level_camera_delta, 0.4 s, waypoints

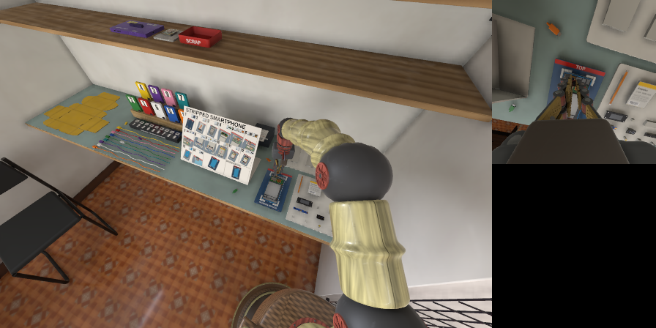R 162 746 532, -1 100 0, 100 1 -8, 8. Camera 1613, 0 79 61, 100 0 0

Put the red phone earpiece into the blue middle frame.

R507500498501432500498
